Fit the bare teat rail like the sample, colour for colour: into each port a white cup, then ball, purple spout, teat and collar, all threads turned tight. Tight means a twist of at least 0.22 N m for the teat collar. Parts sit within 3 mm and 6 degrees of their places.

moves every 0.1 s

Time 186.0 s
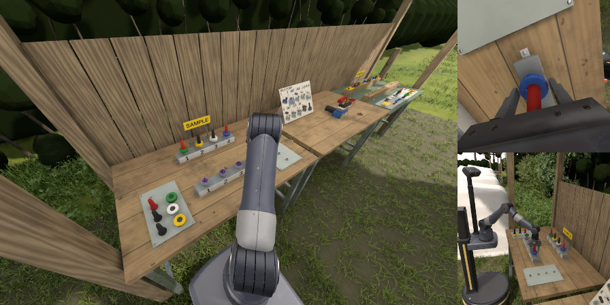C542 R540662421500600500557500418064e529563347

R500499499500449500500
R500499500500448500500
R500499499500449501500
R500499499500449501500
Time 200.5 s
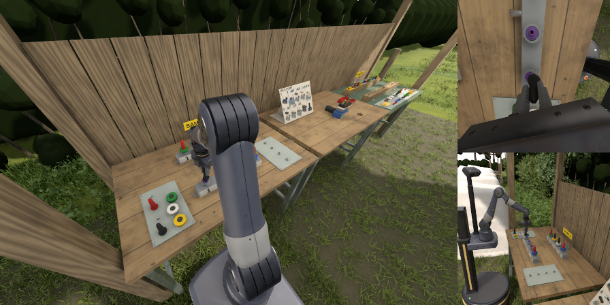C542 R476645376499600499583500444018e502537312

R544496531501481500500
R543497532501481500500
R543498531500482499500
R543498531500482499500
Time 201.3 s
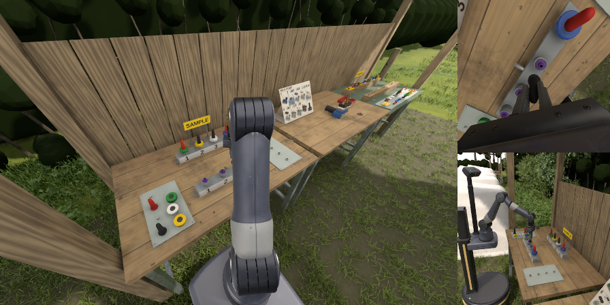C542 R511644402500600500600500493018e515544327

R522500516500491500500
R516501511500493500500
R510501506501495500500
R505500503
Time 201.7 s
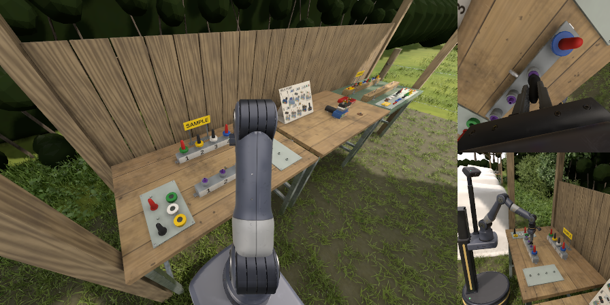C542 R517644406500600500600500502018e518546331

R502500501
hold
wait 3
R499499499
R498499498
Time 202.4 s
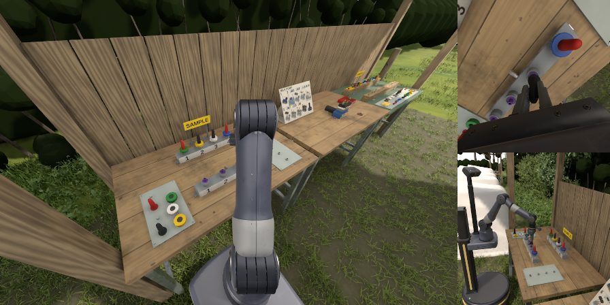C542 R518644407500600500600500502018e518546331

hold
hold
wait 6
R500502500
R500506500
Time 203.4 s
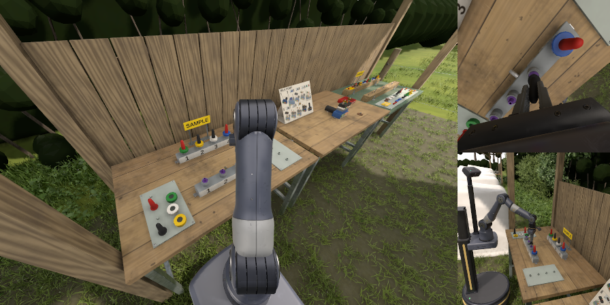C542 R517645406500600500600500502018e518546331

R500510500
R500513499
R500513499
R500511499
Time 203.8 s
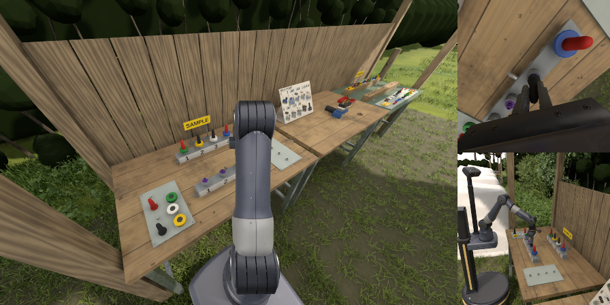C542 R517650407500600501600500502019e518548333

R500510499499500500506
R500509499
R500507499500500500500
hold
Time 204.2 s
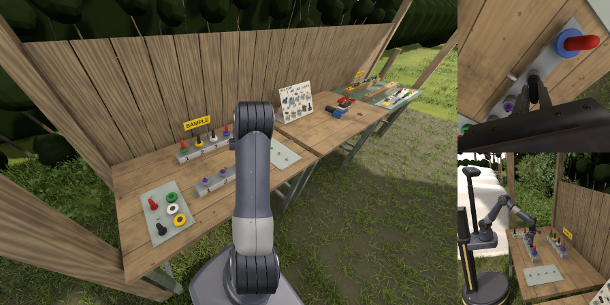C542 R509650407500600500600500503019e511547335

hold
hold
hold
hold
R501499500500500500540
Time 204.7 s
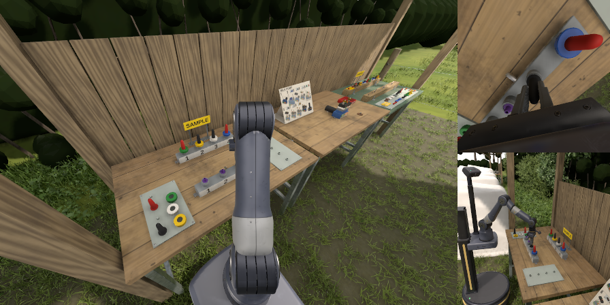C542 R517653406500600500600500502021e518549335

R501499500500500500540
R500499499500500500540
R500499499500500500537
hold
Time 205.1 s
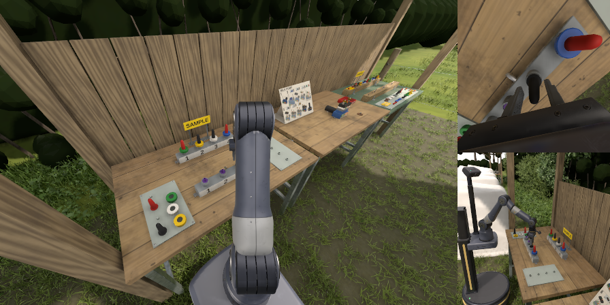C542 R517653406500600500600500502050e518549335

hold
hold
hold
R500497499
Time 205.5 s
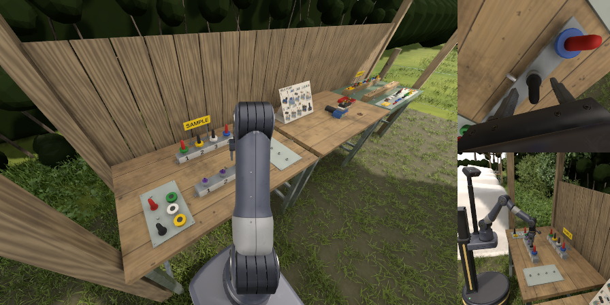C542 R517653407500600500600500502069e518549335

R500494499
R500489500
R500483500
R499478498500499500500
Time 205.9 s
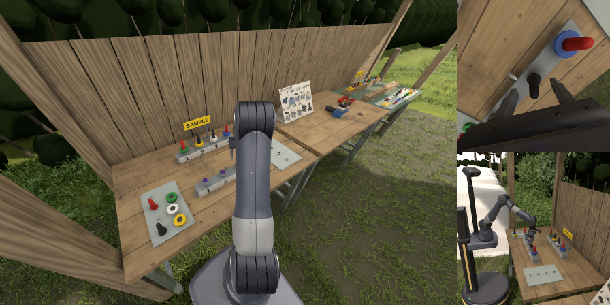C542 R517648407500600500600500502069e518548333

R496474495500498500500
R491474492500496500500
R485478488500493500500
R478486482500490500500
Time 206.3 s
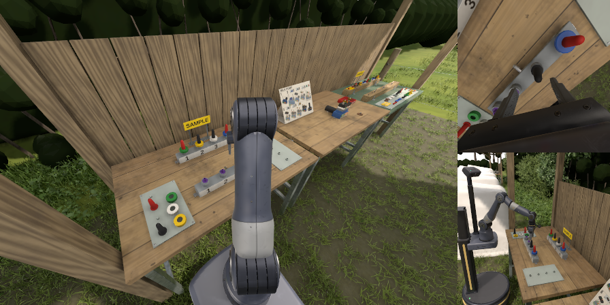C542 R513638404500600500600500509069e516543327

R471493477500488500500
R466499473500485500500
R463505470500483500500
R461510469500483501500
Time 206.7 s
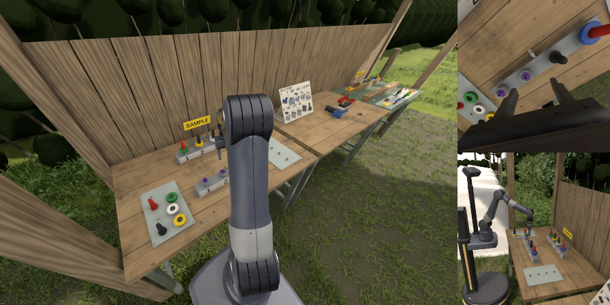C542 R498637392501600500595499530069e511539319

R460512469500483501500
R460515469499482500500
R462517470499482500500
R462518471500483501500
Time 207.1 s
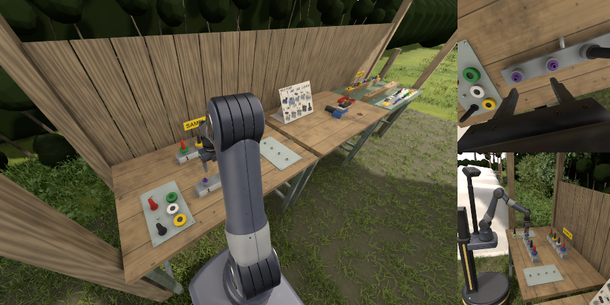C542 R481644379501600500584500555069e505537314

R462518470500483501500
R462520470500483500500
R463521471500484500500
R463521471500484501500
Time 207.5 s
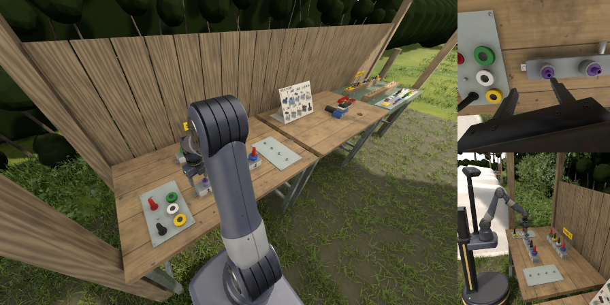C542 R464653366501600500567499574069e496538312

R463521471499483501500
R463521471499483500500
R465521472500485500500
R468519475500486501500
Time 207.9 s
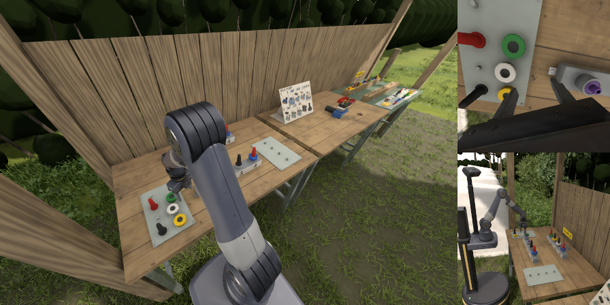C542 R448663354501600500547500588069e486541312

R472516478500487501500
R477513482500490501500
R482510486500492501500
R487507490500494500500
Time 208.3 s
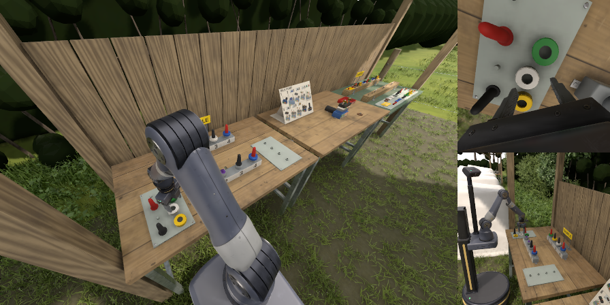C542 R437669346500600500531500595069e478545311

R493504493500496500500
R497502496
hold
hold
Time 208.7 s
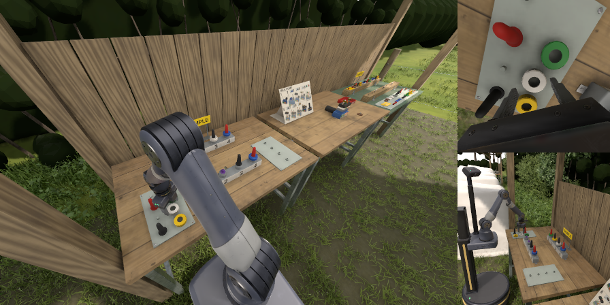C542 R434670344500600500528500596069e476546310

hold
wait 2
R502499501
hold
hold
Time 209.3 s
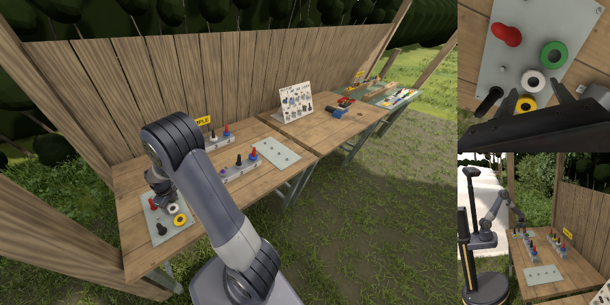C542 R435670344500600500528500596069e476546310

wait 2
R501500500500502500500
R501501501500504500500
R500502501500505500500
R500505501500504500500
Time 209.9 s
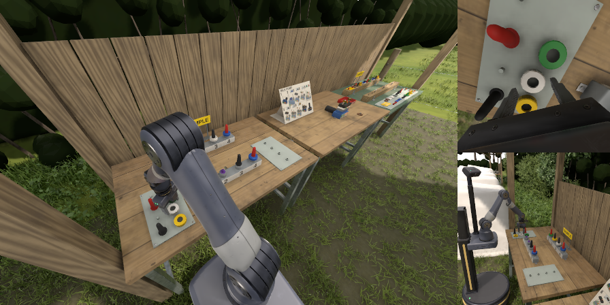C542 R434671344500600500533500595069e476546311

R501508501500503500500
R501512500
R501514500
R501512500
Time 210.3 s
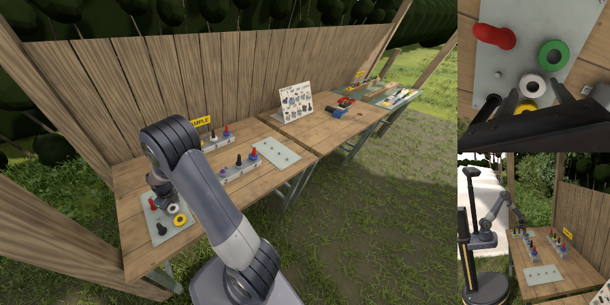C542 R434676344500600500535500594069e473549313

R501507500
hold
hold
R501500499
hold
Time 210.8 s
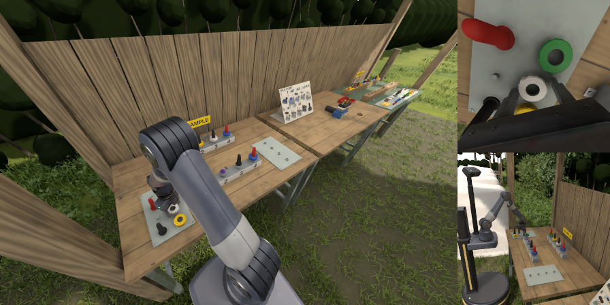C542 R434678344500600500535500594069e472550314

hold
hold
R501499500500501501478
hold
R501500500500500500500
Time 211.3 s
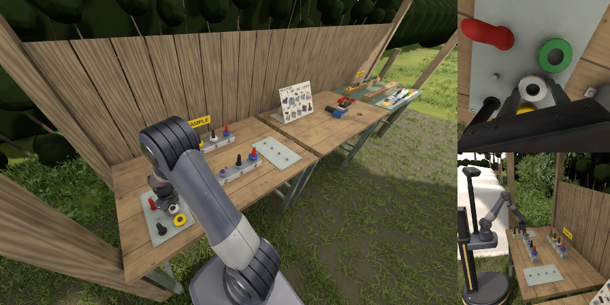C542 R434678344500600500536500593056e472550314

hold
hold
R501500500
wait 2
R501498500
R501495500
R503489501500499500500
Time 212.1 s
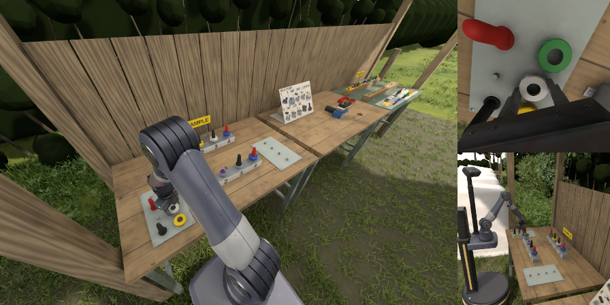C542 R435677344500600500536500593055e473549314

R506484503500497500500
R511479507500494500500
R517476512500490500500
R523475517500487500500
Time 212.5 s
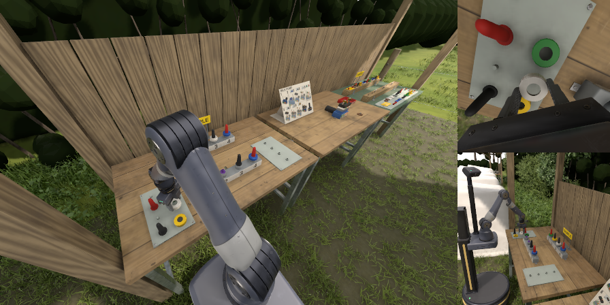C542 R439669348500600500527500596055e479545312

R528474520500485500500
R530475522500483500500
R531477522500482500500
R532478523500482499500
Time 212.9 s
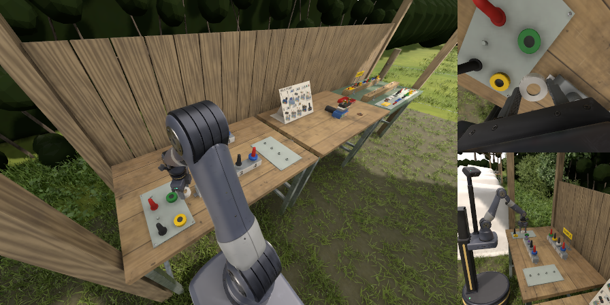C542 R451658357499600500502500600055e490540311

R532479523500482499500
R532481523500482500500
R532482523500482500500
R531483523500481500500
